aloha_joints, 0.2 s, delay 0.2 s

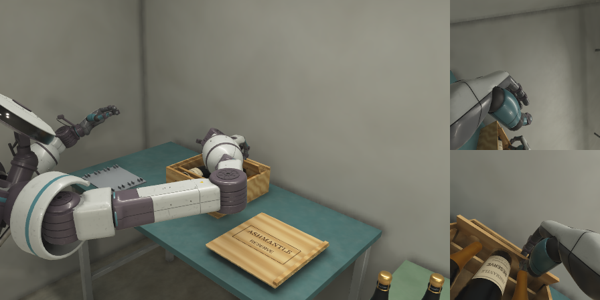R joints 132 52 -96 88 35 -56 71, 997 -373 155, 42 -14 -90, 86 -24 44, 2, tips 21 46 153, 29 69 154, 6 69 154. L joints 75 38 -17 91 141 -32 17, 861 221 311, -4 -92 38, -98 -3 -18, 20, tips 21 -38 153, 30 -78 155, 6 -78 154. Torso joints 279. Base. Camera -660 -1019 930, 85 37 -38, 41 -91 4
[1.302, 0.667, -0.305, 1.584, 2.457, -0.567, 0.305, 0.17, 0.021, -0.038, 0.153, 0.030, -0.078, 0.155, 0.006, -0.078, 0.154, 2.295, 0.910, -1.670, 1.544, 0.609, -0.980, 1.243, 0.02, 0.021, 0.046, 0.153, 0.029, 0.069, 0.154, 0.006, 0.069, 0.154, 0.279, 0.000, 0.000, 0.000]

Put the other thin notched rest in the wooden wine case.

[1.302, 0.667, -0.305, 1.585, 2.457, -0.566, 0.305, 0.17, 0.021, -0.038, 0.153, 0.030, -0.078, 0.155, 0.006, -0.077, 0.154, 2.295, 0.911, -1.669, 1.547, 0.626, -0.986, 1.234, 0.00, 0.022, 0.064, 0.147, 0.029, 0.058, 0.150, 0.006, 0.062, 0.151, 0.279, 0.000, 0.000, 0.000]
